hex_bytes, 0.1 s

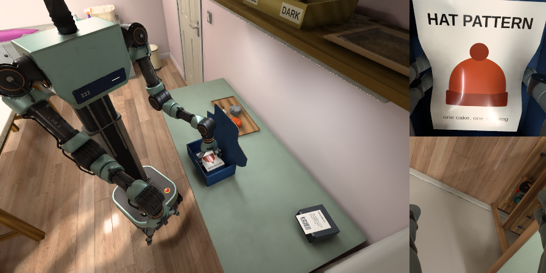R -187 825 280, 0 100 0, 61 0 79, 126, tips 0 -75 146, 12 74 147, -12 74 147. L 12 886 652, 6 99 -12, -89 0 -45, 96, tips 0 57 145, 12 -56 146, -12 -55 146. Base. Camera 925, -2 73 68, 100 2 0

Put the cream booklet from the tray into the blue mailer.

8008008008008008000008008008008008008008008008007F87FF844800800800428800800800800800800800800800800800800
